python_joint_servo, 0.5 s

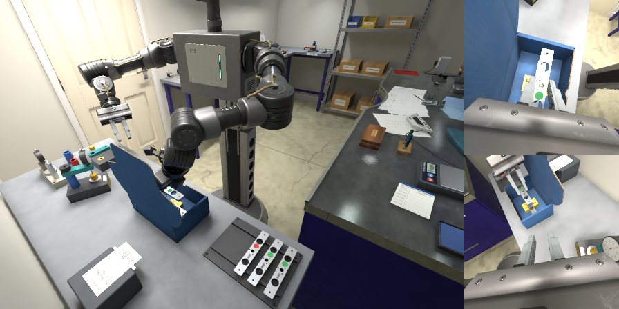R joints 73 42 -68 116 -59 -10 -89, 539 -99 208, 30 64 -71, 91 -42 0, 24. L joints 82 32 -88 78 -65 18 -137, 592 153 115, -5 -54 -84, -100 9 0, 25. Torso joints 844. Base. Camera 919 635 597, -69 -45 -56, -53 85 -3
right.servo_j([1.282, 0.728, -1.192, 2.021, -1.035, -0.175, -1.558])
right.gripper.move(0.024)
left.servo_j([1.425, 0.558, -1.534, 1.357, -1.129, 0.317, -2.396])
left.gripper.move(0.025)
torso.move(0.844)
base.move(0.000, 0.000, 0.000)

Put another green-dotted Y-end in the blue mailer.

right.servo_j([1.281, 0.729, -1.192, 2.022, -1.035, -0.175, -1.558])
left.servo_j([1.350, 0.532, -1.569, 1.285, -1.061, 0.299, -2.461])
left.gripper.move(0.014)
